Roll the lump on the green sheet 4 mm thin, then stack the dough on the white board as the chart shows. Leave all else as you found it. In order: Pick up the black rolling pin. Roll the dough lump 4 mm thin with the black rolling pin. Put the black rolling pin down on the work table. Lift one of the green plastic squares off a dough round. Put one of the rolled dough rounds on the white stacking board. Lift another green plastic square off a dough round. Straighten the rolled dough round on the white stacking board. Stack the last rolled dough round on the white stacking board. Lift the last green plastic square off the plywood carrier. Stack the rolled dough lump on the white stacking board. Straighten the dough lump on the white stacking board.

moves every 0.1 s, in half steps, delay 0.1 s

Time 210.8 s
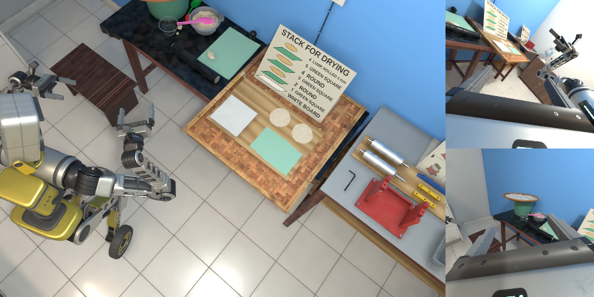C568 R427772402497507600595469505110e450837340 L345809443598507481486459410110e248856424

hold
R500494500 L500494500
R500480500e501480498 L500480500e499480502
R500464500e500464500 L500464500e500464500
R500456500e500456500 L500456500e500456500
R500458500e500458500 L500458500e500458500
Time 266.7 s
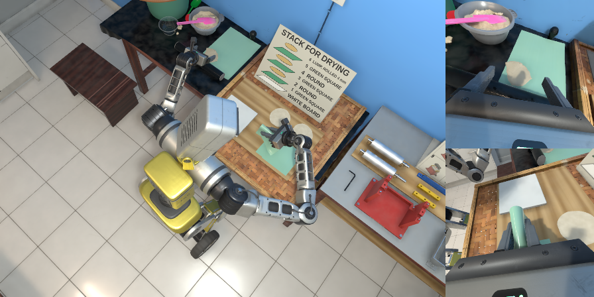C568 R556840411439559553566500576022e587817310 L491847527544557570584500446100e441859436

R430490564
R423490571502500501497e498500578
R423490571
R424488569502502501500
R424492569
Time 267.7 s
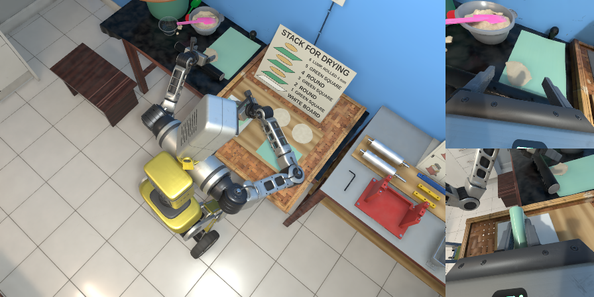C568 R519842446437556554565500576022e580820349 L490847527544557570584500446100e441858436

R493552507
R500542500
R501530498
R501518498
R500508500500500500540
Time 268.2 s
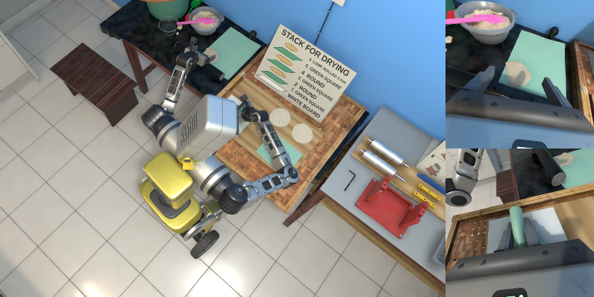C568 R517853447438556554565500576022e576827350 L491847527544557570584500446100e441858436

R500504500500500500540
R500502500500500500540
R500500500500500500527
hold
hold
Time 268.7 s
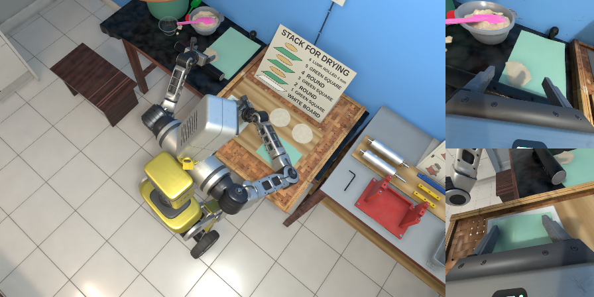C568 R517854447438556554565500576090e576827350 L491847527544557570584500446100e441858436

R501496498
R506482494
R515464488
R535452470
R552448455
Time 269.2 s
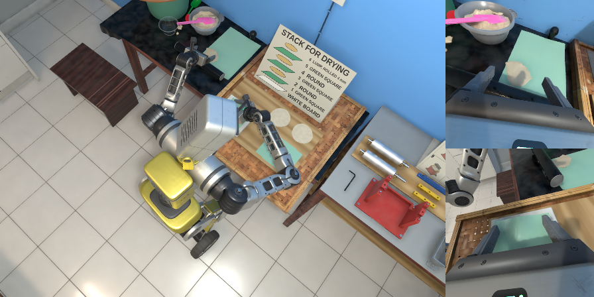C568 R520848445438556554565500576090e577825349 L490847527544557570584500446100e441858436

R551458457
R537472467
R520486482
hold
hold
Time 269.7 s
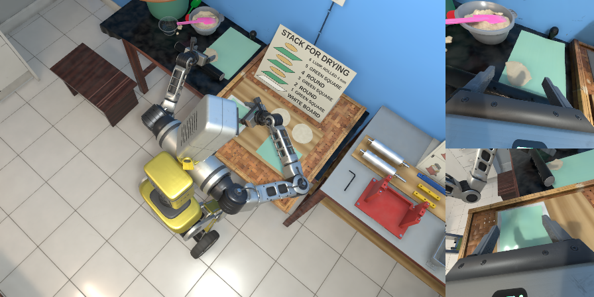C568 R530840437438556554566500576090e583821338 L491847527544557570584500446100e441858436

hold
R513502499500506500491
R530504499500514500482
R552508494500522500500
R571510492500530500490
R582510490502534501500
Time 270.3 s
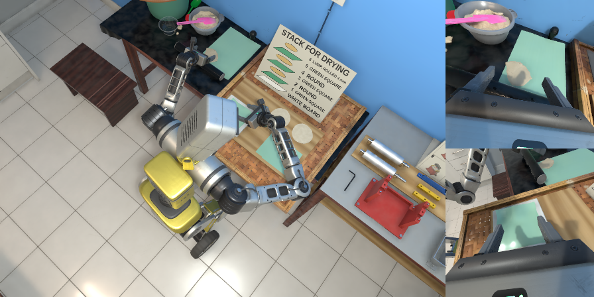C568 R536841436443556560573500569072e585821334 L490847527544557570584500446100e441858436

R586510491502536501491
R589512490500536500500
R590512488500536500490e507488454
R588512487502538501500e506488456
R588512487502538501495
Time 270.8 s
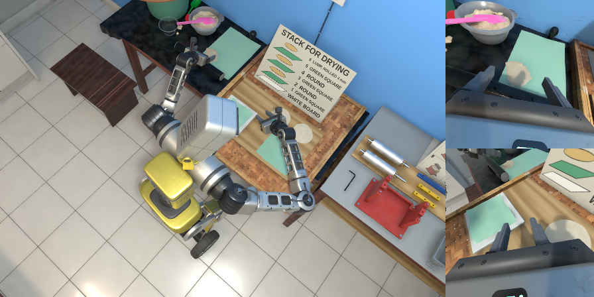C568 R560844433466556576591500541043e587819320 L490847527544557570584500446100e441858436

R584512487500536500500
R580510489500532500500
R559508492500524500500
R538506494500516500500
R519502496501508498500
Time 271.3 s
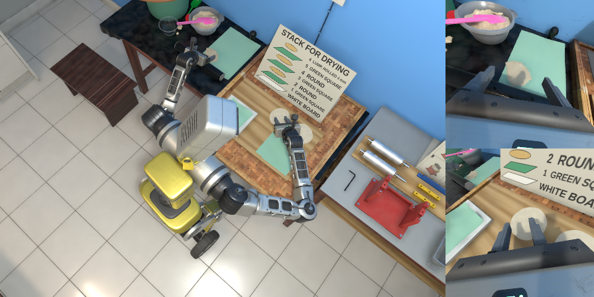C568 R581847430491555583599500511038e587818312 L491847527544557570584500446100e441859436

hold
hold
hold
R502516518
R504532537
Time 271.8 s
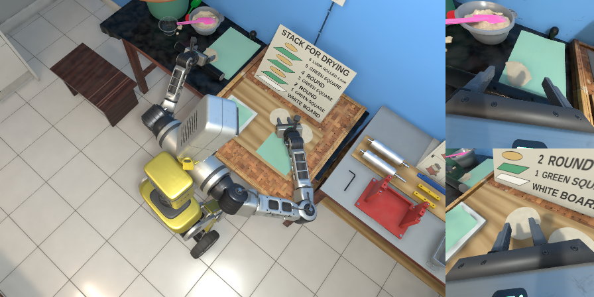C568 R584847430494554584600500507038e587818311 L491847527544557570584500446100e441859436

R504538544
R505536539
R504532527
R501526513
R501516503
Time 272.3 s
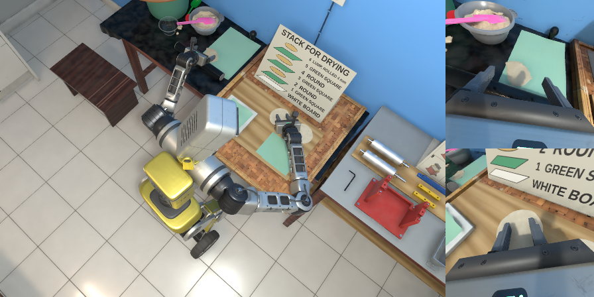C568 R585857439494554584600500508038e585823321 L491847527544557570584500446100e441859436

R500510500
hold
hold
R500506500499502502490
R500506500497502501490
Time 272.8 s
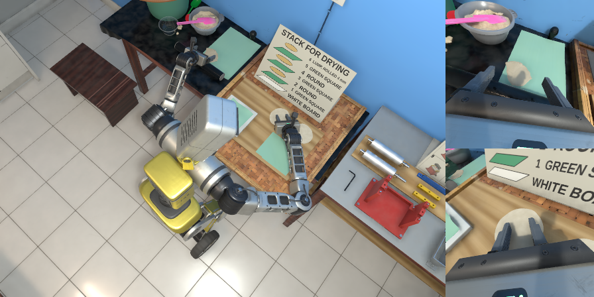C568 R585858440494554584600500507038e585824322 L490847527544557570584500446100e441859436

R500506500498500499490
R500506500500500500490
R501506498499500502490
R501506498497500501491
R501506498497500501493 L500500500
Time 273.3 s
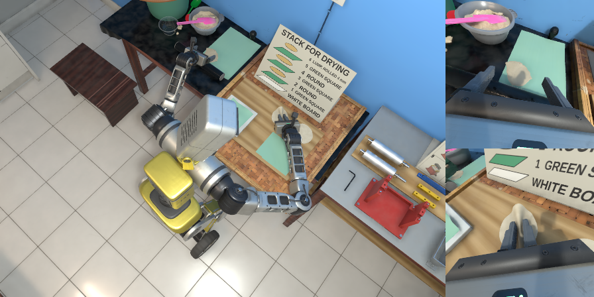C568 R585858440494554584600500507008e585824322 L490847527544557570584500446100e441859436

hold
R500506500498500499495
hold
R498504499
R499496497
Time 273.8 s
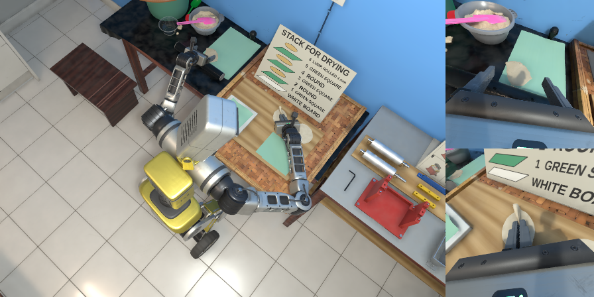C568 R585858440494554584600499507003e585824322 L490847527544557570584500446100e441859436

R500484500
R500464500
R500452500
R500444500
R500442500
